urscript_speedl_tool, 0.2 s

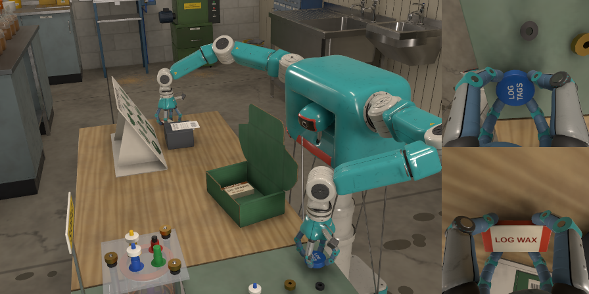R -262 750 1865, 0 100 -1, -12 -1 -99, 63, tips 0 -40 123, 39 0 123, 0 37 123, -36 0 123. L 217 745 902, -1 100 0, -55 -1 -83, 48, tips 0 30 123, 31 0 123, 0 -31 123, -31 0 123. Base. Camera 777, -1 43 90, 100 3 0

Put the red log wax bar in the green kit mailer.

speedl(in_tool([-0.003, 0.000, -0.105, 0.00, 0.00, 0.00]), a=5) # right
rq_move(157) # right
set_thumb([0.000, 0.000, 0.000]) # right
set_index([0.000, 0.000, 0.000]) # right
set_middle([0.000, 0.000, 0.000]) # right
set_ring([0.000, 0.000, 0.000]) # right
speedl(in_tool([-0.003, -0.002, -0.102, 0.00, 0.00, 0.00]), a=5) # left
rq_move(188) # left
set_thumb([0.000, 0.000, 0.000]) # left
set_index([0.000, 0.000, 0.000]) # left
set_middle([0.000, 0.000, 0.000]) # left
set_ring([0.000, 0.000, 0.000]) # left
set_base([0.000, 0.000, 0.00])
